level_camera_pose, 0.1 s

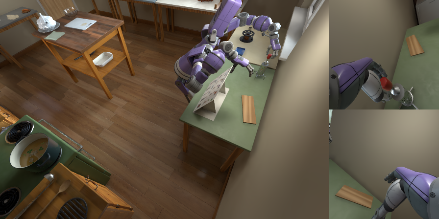R 454 736 808, 16 98 -7, 91 -17 -39, 96, tips 15 -12 123, 21 106 124, 4 106 125, -13 107 122. L 860 901 1184, 2 100 1, -24 -1 97, 42, tips 15 -18 125, 24 -75 125, 6 -76 126, -10 -40 66. Base. Camera 1119, -7 81 58, 100 8 0
R613684452516598493591483461096t500500500i500500500m500500500r500500500 L715725546502600501476499597042t500500500i500500500m500500500r500500500 B500500500

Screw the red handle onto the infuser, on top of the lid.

L715725546502600501440500580042
